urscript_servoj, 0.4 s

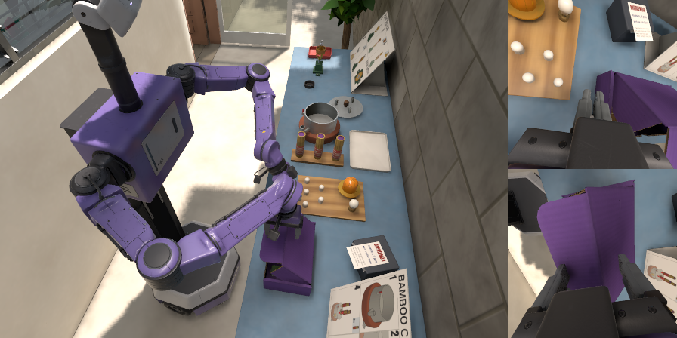R joints 88 32 90 89 -57 -108 -5, 538 -110 195, 0 0 -100, 99 12 0, 81. L joints 75 43 85 113 -123 -69 114, 547 72 130, 60 -22 -77, 7 -95 32, 8. Torso joints 823. Base. Camera 625 -560 1042, -22 60 -77, 95 30 -4
servoj([1.5402, 0.5586, 1.5678, 1.5522, -0.9911, -1.8856, -0.0946]) # right
rq_move(34) # right
servoj([1.3088, 0.7446, 1.4814, 1.9679, -2.1438, -1.2106, 1.9874]) # left
rq_move(234) # left
set_torso([0.823])
set_base([0.000, 0.000, 0.0000])

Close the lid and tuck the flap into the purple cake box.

servoj([1.5389, 0.5586, 1.5682, 1.5518, -0.9944, -1.8827, -0.0955]) # right
servoj([1.3091, 0.6479, 1.5821, 1.4944, -1.4923, -0.8979, 1.1956]) # left
rq_move(255) # left
set_base([0.000, 0.000, 0.0003])
